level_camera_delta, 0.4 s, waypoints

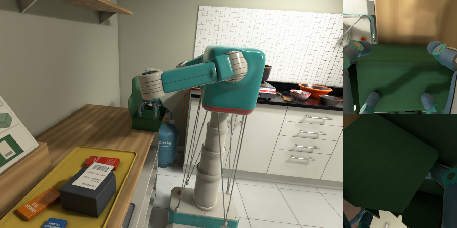R -83 462 1166, -6 62 -79, 100 0 -7, 126, tips 0 -101 103, 36 0 123, 0 98 107, -64 0 123. L -99 397 976, -7 100 0, -75 -5 -66, 87, tips 0 52 123, 51 0 123, 0 -49 123, -51 0 123. Base. Camera 1303, 3 37 93, 100 -7 0

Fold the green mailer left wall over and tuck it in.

R500513500500500499500t500500500i516500500m500497503r499500500 L487490489499508500501i500500500m500500501r500500500 B500500500
